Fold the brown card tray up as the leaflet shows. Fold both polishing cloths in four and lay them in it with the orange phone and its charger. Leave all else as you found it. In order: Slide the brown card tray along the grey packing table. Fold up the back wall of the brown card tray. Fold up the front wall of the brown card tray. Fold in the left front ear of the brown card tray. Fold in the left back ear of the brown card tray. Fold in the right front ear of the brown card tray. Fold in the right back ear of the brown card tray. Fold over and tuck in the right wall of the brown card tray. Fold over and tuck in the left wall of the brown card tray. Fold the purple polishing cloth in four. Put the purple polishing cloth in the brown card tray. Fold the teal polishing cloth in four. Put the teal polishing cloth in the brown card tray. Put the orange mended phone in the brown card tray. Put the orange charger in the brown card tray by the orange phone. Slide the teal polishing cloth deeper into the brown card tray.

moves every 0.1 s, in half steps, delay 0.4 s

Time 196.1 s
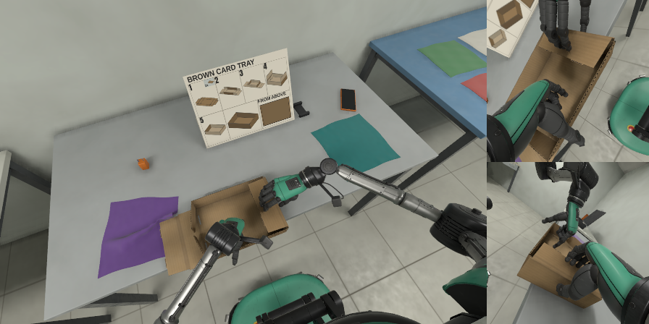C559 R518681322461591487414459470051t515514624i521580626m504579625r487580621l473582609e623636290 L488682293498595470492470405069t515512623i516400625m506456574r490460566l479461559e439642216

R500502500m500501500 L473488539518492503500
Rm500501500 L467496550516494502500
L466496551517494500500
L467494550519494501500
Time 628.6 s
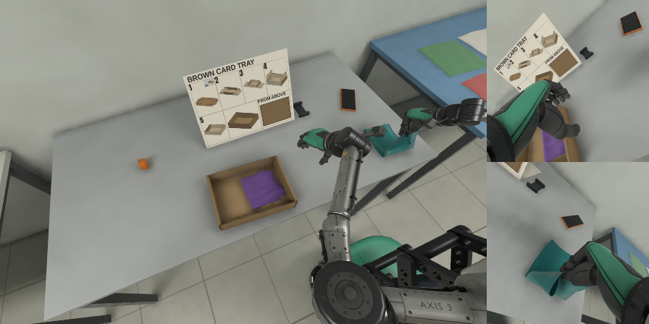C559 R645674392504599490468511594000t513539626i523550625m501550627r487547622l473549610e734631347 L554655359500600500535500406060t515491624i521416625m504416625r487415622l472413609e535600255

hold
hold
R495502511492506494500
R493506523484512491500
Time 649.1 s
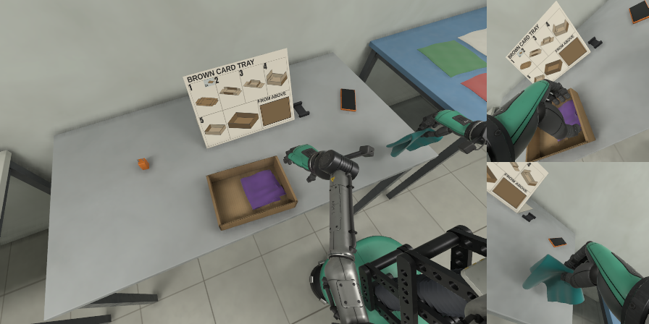C559 R649657378488595528463469588000t515538626i521552626m504552626r487547622l472549609e749630338 L540653341499600500537501407060t515491624i521416625m504416625r487415622l472413609e535592235

R500490500498478499500 L495498491
R499488502498478499500 L495498491
R501488503498478499500 L495500491
R501490503499476497500 L492500493
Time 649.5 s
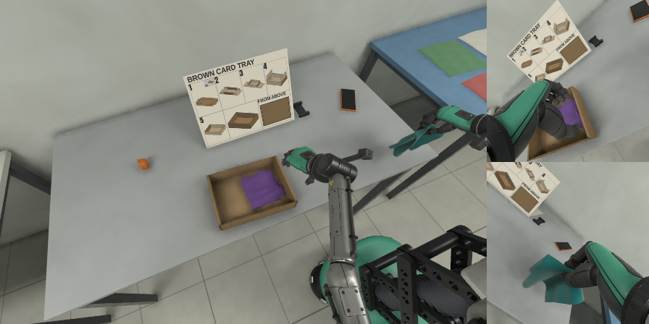C559 R649655378485596525447471580000t515538626i521552626m504552626r487547622l472549609e754625338 L539653340499600500537501407060t515491624i521416625m504416625r487415622l472413609e536591233

R501490503499476497500 L493498491
R499490502498478499500 L493498491
R499490502498478499500 L495498491
R500490500498478499500 L495498491
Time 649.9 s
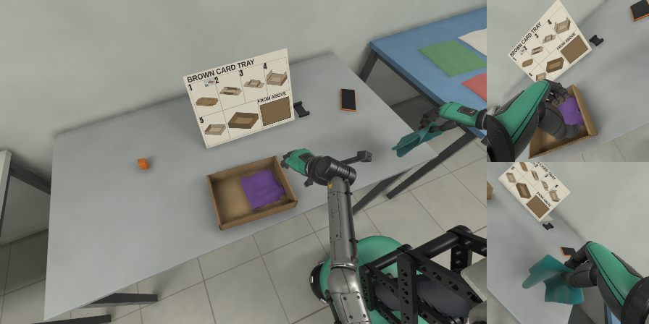C559 R649653379483596522436472572000t515538626i521552626m504552626r487547622l472549609e758619339 L538653338499600500536501407060t515491624i521416625m504416625r487415622l472413609e536590232

R499488502498476499500 L495498491
R499490502496476498500 L495498491
R499490502497476497500 L495500491
R500490500499478497500 L495500491
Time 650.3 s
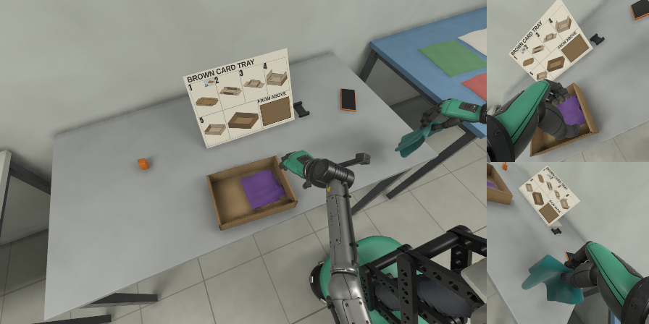C559 R648651379481596518425474561000t515538626i521552626m504552626r487547622l472549609e760615339 L536652336499600500536501407060t515491624i521416625m504416625r487415622l472413609e537589230

R500488500498478499500 L495498491
R499490502498478499500 L493498491
R499490502498476499500 L493498491
R499490502498476499500 L495500491
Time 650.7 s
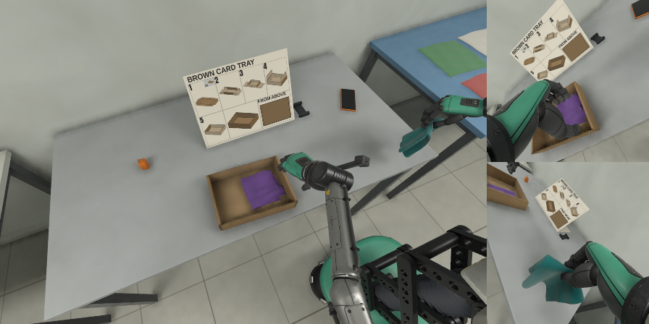C559 R648649379480597513415476546000t515538626i521552626m504552626r487547622l472549609e761611340 L535652334499600500537501407060t515491624i521416625m504416625r487415622l472413609e537588228

R499490502498478499500 L495498491
R499490502499478497500 L495498491
R500490500499476497500 L495498491
R500490500496476498500 L495500491
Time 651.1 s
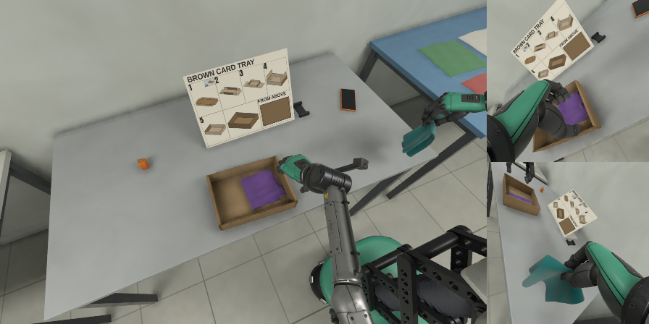C559 R648647379479597509409477534000t515538626i521552626m504552626r487547622l472549609e761609341 L534652333499600500537501407060t515491624i521416625m504416625r487415622l472413609e538587227

R500490500498480499500 L494500493
L497498497
R500498500
R500500500498500499500
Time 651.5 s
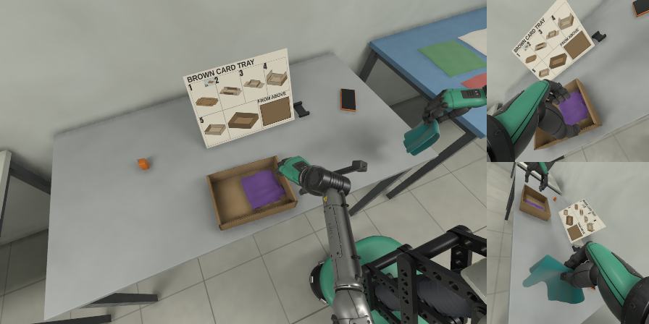C559 R648645379479598504404479519000t515538626i521552626m504552626r487547622l472549609e759609342 L533652331499600500537501407060t515491624i521416625m504416625r487415622l472413609e539586225

hold
L500500500
hold
hold
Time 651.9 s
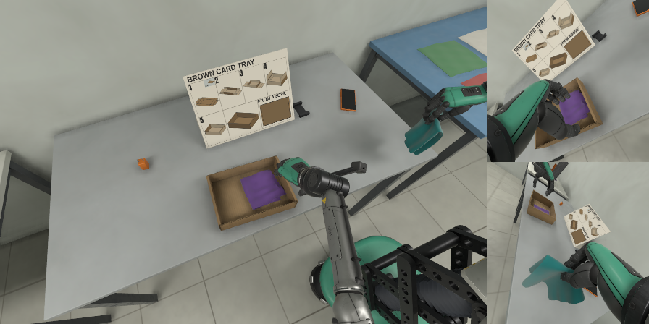C559 R648645379479598503403479514000t515538626i521552626m504552626r487547622l472549609e758610343 L532652331499600500537501407060t515491624i521416625m504416625r487415622l472413609e539586225

hold
hold
hold
B501502502
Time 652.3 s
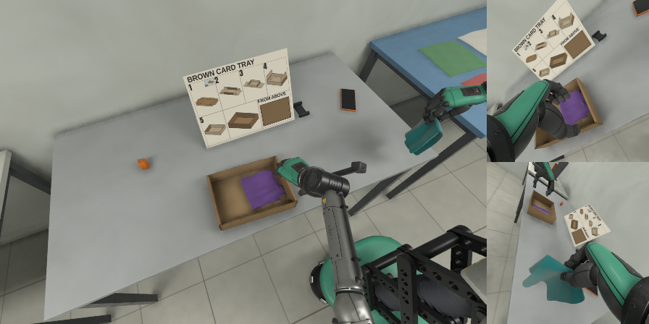C559 R648645379479598503403479514000t515538626i521552626m504552626r487547622l472549609e758610343 L532652331499600500537501407060t515491624i521416625m504416625r487415622l472413609e539586225

B506508507
B513517515
L493504501499500497500 B520527523
B525536531
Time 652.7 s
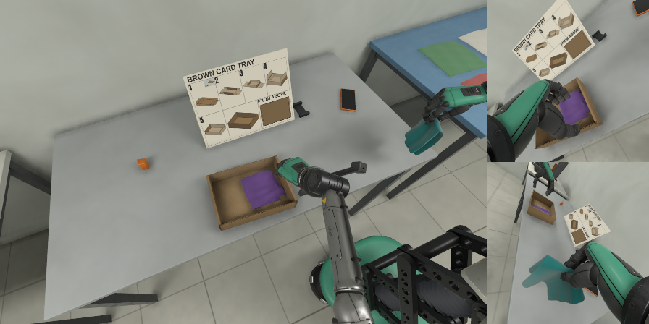C559 R648645379479598503403479514000t515538626i521552626m504552626r487547622l472549609e758610343 L532652331499600500537501407060t515491624i521416625m504416625r487415622l472413609e539586224

B531544538
B535550543
B537554547
L498500499 B538557549
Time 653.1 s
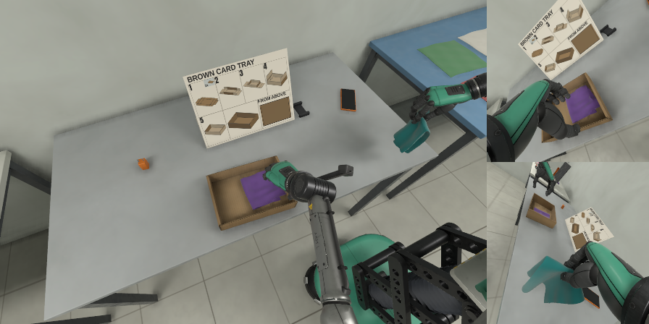C559 R630645381479598501403479509000t515538626i521552626m504552626r487547622l472549609e741610352 L517651326500600500542500409060t515491624i521416625m504416625r487415622l472413609e529586220

B540557550
B539556549
B536553546
B533548541
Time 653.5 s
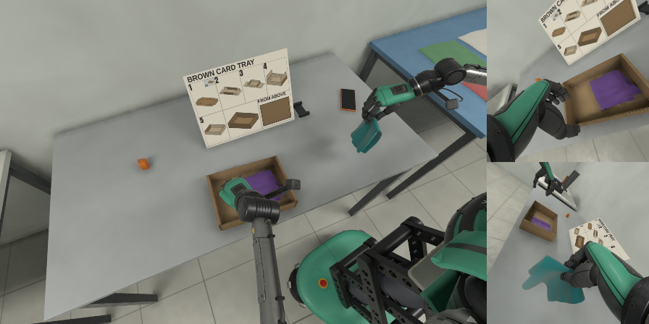C559 R589645381479598499402479496000t515538626i521552626m504552626r487547622l472549609e704610367 L485652312500600500554500416060t515491624i521416625m504416625r487415622l472413609e511586209

B529540535
B523532528
B516523520
B509513511
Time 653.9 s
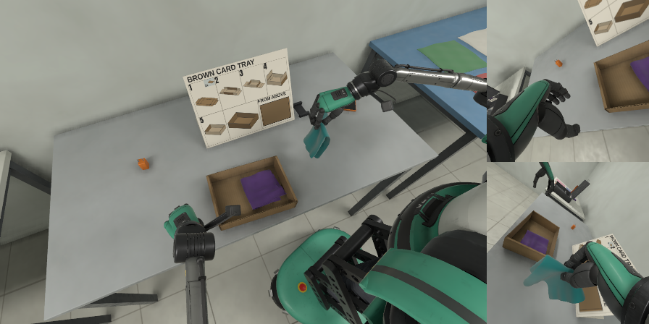C559 R548645376480598496404479483000t515538625i521552626m504552626r487547622l472549609e665610377 L454652294500600500564500423060t515491624i521416625m504416625r487415622l472413609e494586195

hold
hold
hold
hold
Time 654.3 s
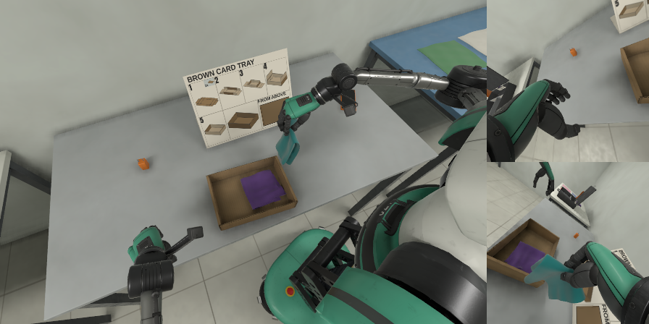C559 R529645372480598495405480477000t515538625i521552626m504552626r487547622l472549609e646610380 L440652284501600500569500427060t515491624i521416625m504416625r487415622l472413609e486586188

hold
hold
hold
hold
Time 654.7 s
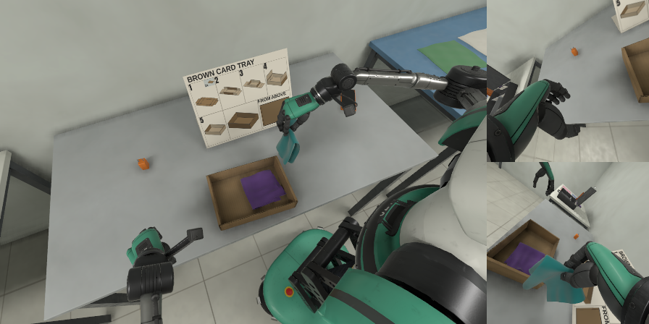C559 R530645372480598495405479477000t515538625i521552626m504552626r487547622l472549609e646610380 L441651284500600500569500427060t515491624i521416625m504416625r487415622l472413609e486586188

hold
hold
hold
hold
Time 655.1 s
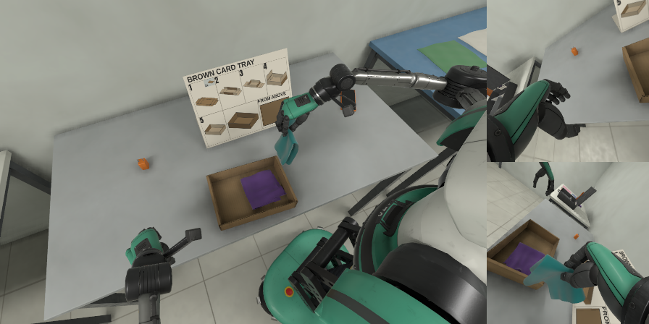C559 R530645372480598495405479477000t515538625i521552626m504552626r487547622l472549609e646610380 L441652284500600500569500427060t515491624i521416625m504416625r487415622l472413609e486586188

hold
hold
hold
hold
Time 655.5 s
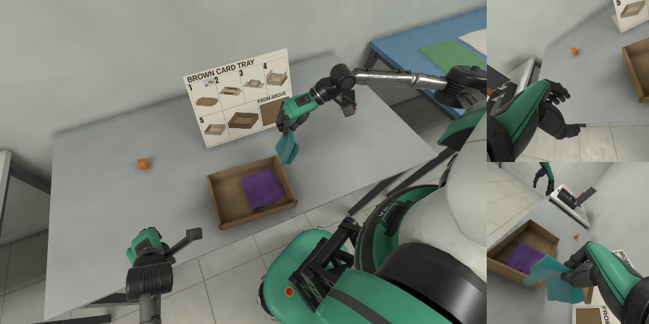C559 R530645372480598495405479477000t515538625i521552626m504552626r487547622l472549609e646610380 L441652284500600500569500427060t515491624i521416625m504416625r487415622l472413609e486586188

hold
hold
hold
hold
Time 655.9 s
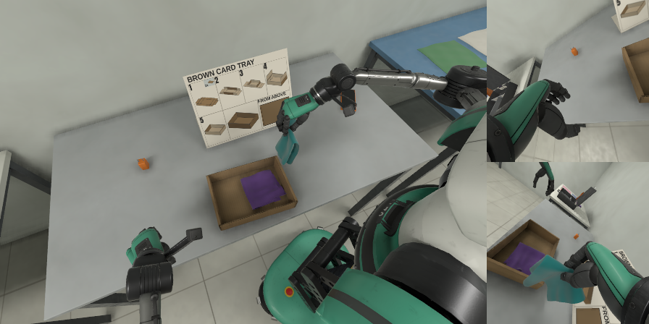C559 R530645372480598495405479477000t515538625i521552626m504552626r487547622l472549609e646610380 L441652284500600500569500427060t515491624i521416625m504416625r487415622l472413609e486586188

hold
hold
hold
hold
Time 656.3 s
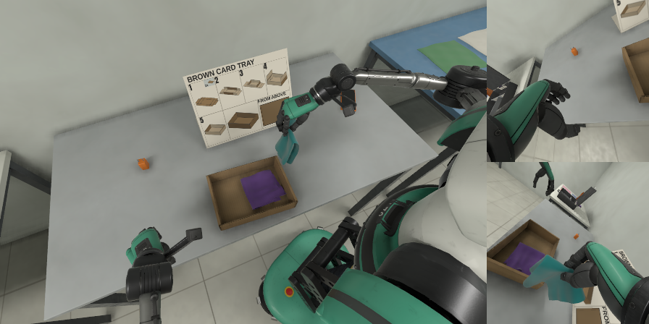C559 R530645372480598495405479477000t515538625i521552626m504552626r487547622l472549609e646610380 L441652284500600500569500427060t515491624i521416625m504416625r487415622l472413609e486586188

R487500490
R471500481
R459498471501498499500
R453498468
R447498465
R444500463
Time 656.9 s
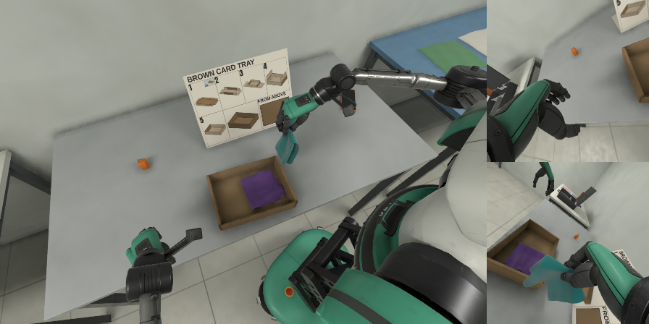C559 R528645370480598495405479477000t515538625i521552626m504552626r487547622l472549609e643611380 L441652284500600500569500427060t515491624i521416625m504416625r487415622l472413609e486586188

R440498458500498500500
R437498456
R434498456501498499500
R433500454
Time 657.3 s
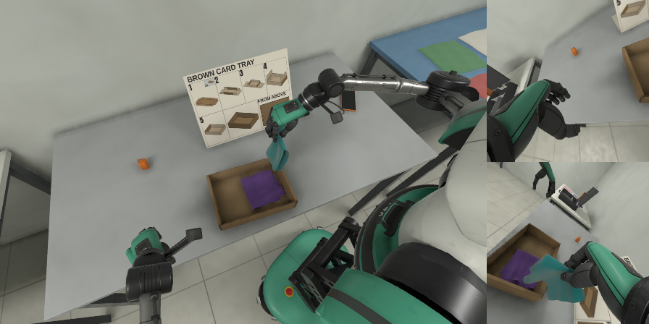C559 R518645364481598495405480476000t515538625i521552626m504552626r487547622l472549609e631616381 L441652284500600500569500427060t515491624i521416625m504416625r487415622l472413609e486586188

R433500454
R434498453500498500500
R436498454
R436498454501498499500e428496483
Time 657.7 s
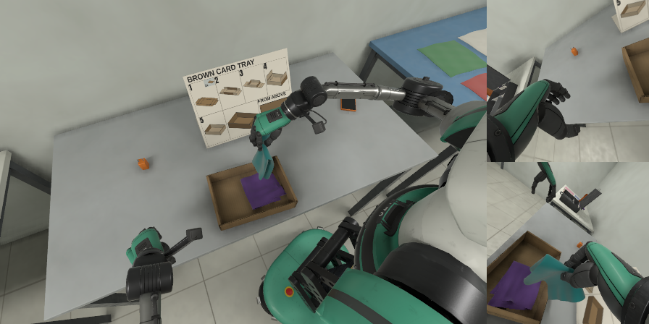C559 R505645355482598495405481475000t515538625i521552626m504552626r487547622l472549609e616620381 L441652284500600500569500427060t515491624i521416625m504416625r487415622l472413609e486586188

R439500457
R441498460
R446498464501498501500
R451498467
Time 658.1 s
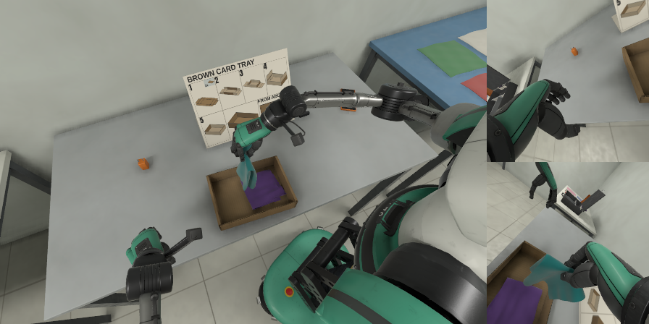C559 R492645346483598494405482474000t515538625i521552626m504552626r487547622l472549609e600621377 L441652284500600500569500427060t515491624i521416625m504416625r487415622l472413609e486586188

R459498471
R466498475500500500500
R480498486
R491500494
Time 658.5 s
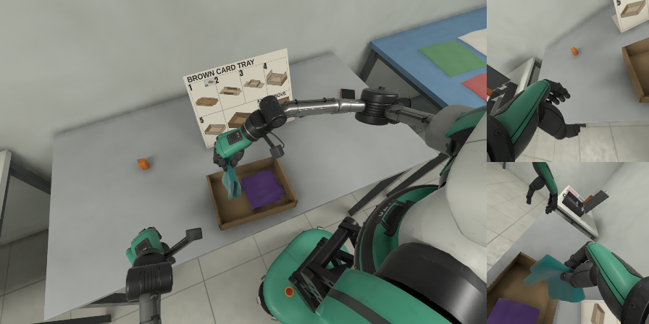C559 R480644338483598495405483473000t515538625i521552626m504552626r487547622l472549609e588620373 L441652284500600500569500427060t515491624i521416625m504416625r487415622l472413609e486586188

hold
hold
hold
hold
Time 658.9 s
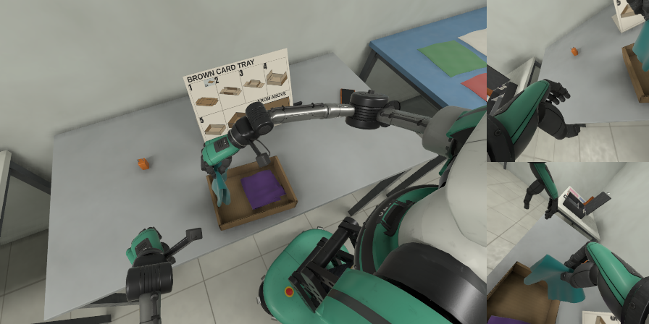C559 R474644334484599495405483472000t515538625i521552626m504552626r487547622l472549609e583619370 L441652284500600500569500427060t515491624i521416625m504416625r487415622l472413609e486586188

hold
hold
hold
hold
